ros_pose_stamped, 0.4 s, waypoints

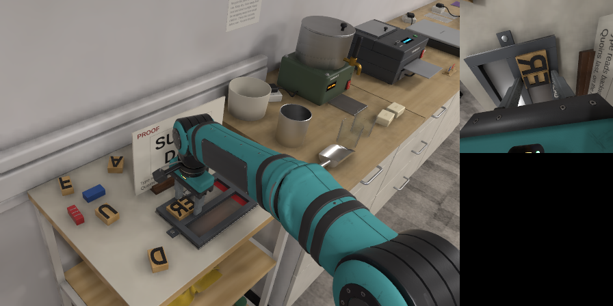R 694 -176 31, 7 -2 -100, 99 8 7, 59. Camera 149 295 759, 53 -59 -61, -68 -73 11
pose: {position: {x: 0.6940, y: -0.1762, z: 0.0311}, orientation: {x: 0.679, y: 0.733, z: 0.016, w: 0.035}}
gripper: {position: 0.0589}

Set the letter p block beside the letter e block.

pose: {position: {x: 0.6946, y: -0.1760, z: 0.0427}, orientation: {x: 0.680, y: 0.732, z: 0.016, w: 0.034}}
gripper: {position: 0.0581}
